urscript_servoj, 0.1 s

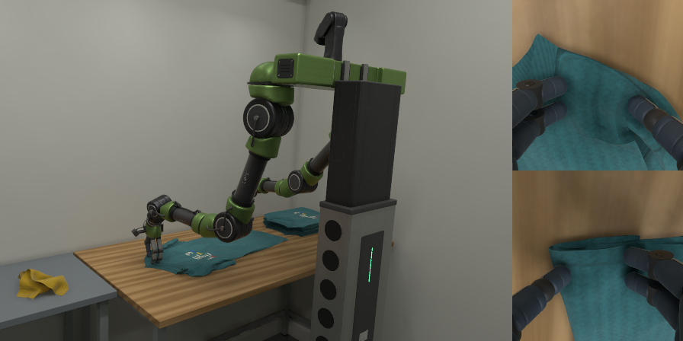R joints 6 36 47 17 -46 152, 737 -265 820, 0 0 -100, -97 -24 0, 44, tips 0 -31 145, 12 30 147, -12 30 147. L joints 13 12 84 16 -59 156, 601 315 818, 0 0 -100, 99 -13 0, 50, tips 0 34 145, 12 -33 146, -12 -33 147. Torso joints 660. Base. Camera -851 1123 1449, 72 -67 -16, -67 -74 5
servoj([0.1032, 0.6360, 0.8149, 0.3045, -0.8005, 2.6577]) # right
rq_move(166) # right
set_thumb([0.000, -0.031, 0.145]) # right
set_index([0.012, 0.030, 0.147]) # right
set_middle([-0.012, 0.030, 0.147]) # right
servoj([0.2298, 0.2133, 1.4631, 0.2750, -1.0260, 2.7150]) # left
rq_move(154) # left
set_thumb([0.000, 0.034, 0.145]) # left
set_index([0.012, -0.033, 0.146]) # left
set_middle([-0.012, -0.033, 0.147]) # left
set_torso([0.660])
set_base([0.000, 0.000, 0.0000])

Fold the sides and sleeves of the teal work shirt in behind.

servoj([0.1029, 0.6400, 0.8015, 0.3071, -0.7928, 2.6546]) # right
set_thumb([0.000, -0.031, 0.146]) # right
servoj([0.2283, 0.2134, 1.4545, 0.2758, -1.0180, 2.7130]) # left
rq_move(153) # left
set_thumb([0.000, 0.034, 0.146]) # left
set_index([0.012, -0.033, 0.147]) # left
set_base([0.000, 0.000, -0.0001])
